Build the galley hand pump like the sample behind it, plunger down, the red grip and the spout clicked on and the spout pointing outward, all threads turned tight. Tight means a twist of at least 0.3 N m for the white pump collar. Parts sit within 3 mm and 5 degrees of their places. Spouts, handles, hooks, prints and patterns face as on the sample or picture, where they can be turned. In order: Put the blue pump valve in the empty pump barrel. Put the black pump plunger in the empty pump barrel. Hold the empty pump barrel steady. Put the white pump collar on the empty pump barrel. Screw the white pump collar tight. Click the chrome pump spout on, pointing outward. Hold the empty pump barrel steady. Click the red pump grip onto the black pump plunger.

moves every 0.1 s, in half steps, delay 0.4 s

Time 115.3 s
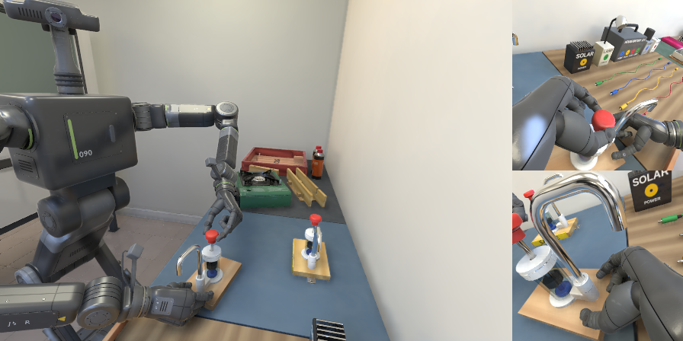C518 R470624371532553578593499463033t516514624i515581625m506544574r490540566l478540560e365574314 L478592387456560433418502557015t523473624i516431625m507455562r490457556l478458551e475525499

L500488500t505459480
hold
hold
hold
L500502500
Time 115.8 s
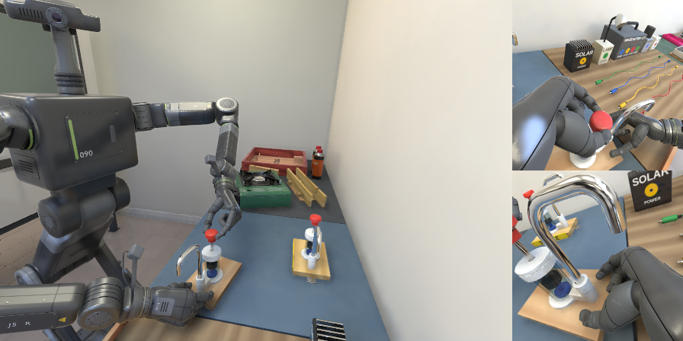C518 R471624371532553579593499463033t516513625i515580625m506544574r490540566l478540560e365573313 L477590387455560434418500557014t516472624i515431625m507455562r490457556l478458551e475521498

L500504500
L500506500
L500508500t507459480i508541480
L500508502
Ri498499500 L500506502
hold
